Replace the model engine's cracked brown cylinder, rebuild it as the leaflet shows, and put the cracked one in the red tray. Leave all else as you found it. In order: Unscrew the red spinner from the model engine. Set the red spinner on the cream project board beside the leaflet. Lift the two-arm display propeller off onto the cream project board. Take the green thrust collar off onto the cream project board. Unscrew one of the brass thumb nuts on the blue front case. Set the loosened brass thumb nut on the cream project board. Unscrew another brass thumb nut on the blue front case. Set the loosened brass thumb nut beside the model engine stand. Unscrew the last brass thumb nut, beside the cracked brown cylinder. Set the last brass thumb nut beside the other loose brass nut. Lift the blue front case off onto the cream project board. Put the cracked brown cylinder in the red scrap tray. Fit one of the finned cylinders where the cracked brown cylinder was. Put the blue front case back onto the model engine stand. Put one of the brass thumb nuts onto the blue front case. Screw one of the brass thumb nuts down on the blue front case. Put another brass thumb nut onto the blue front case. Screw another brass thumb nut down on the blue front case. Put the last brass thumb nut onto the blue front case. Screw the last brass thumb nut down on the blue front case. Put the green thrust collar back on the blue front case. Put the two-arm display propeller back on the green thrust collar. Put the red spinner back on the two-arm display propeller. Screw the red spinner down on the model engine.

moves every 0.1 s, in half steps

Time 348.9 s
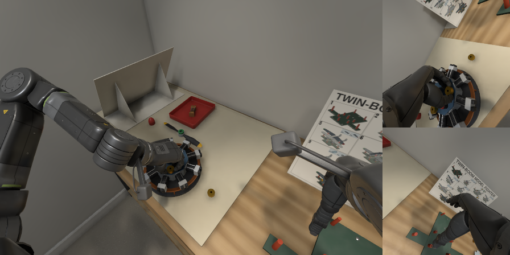C543 R551581285500600500566500575096t515488623i521606624m504606625r487607622l472604602e553572201 L472615328487597520416500446019t514472625i524438626m507437626r490459566l478461559e391550346

L498498499500508500500t502486496i499505499m499505498r500500498l501499498
L496498499499552502500t502484496i499506499m499506497r500500497
L493498499499584502500t502486497i499504499m500505498l501500497e418542517
L493498499498598503500t500486496i499505498m500506497r500500497l500500498
L494498501498598503500t499485495i499506497r500500497l500500498
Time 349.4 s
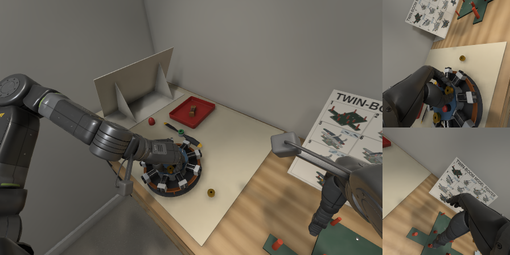C543 R551581285500600500566500575096t515488623i521606624m504606625r487607622l472604602e553572201 L471615328495597524401498486017t516469625i524438626m506437626r490460562l479461556e379557348

L497500500498592506500t499484495i499508497m500508496l500500498
L497498500499590507500m500508497r500500497l501499498
L497498500499590507500m500507497l501499498
L497498500499594507500r500499497l500499498e516546518
L497498500501590506500t499492498i499504499m500504499r500500499l500500499
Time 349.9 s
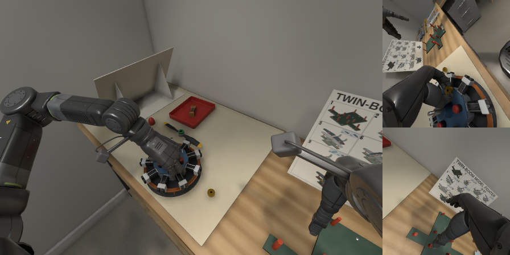C543 R551581285500600500566500575096t515488623i521606624m504606625r487607622l472604602e553572201 L471615328507597522421492561016t516469625i524439625m506438625r490459558l479459553e375567351

L497498500502576504500t500499500i499500500m500500501r500500501l500501501
Lt500501500i500499500m500499500
L500498500500492500500t499501500i500499500m500498500
L501498498497452498500t499502500i500498500m500498500r500500501
L501498498497424495500t499502500i500497500m500497500e472478491
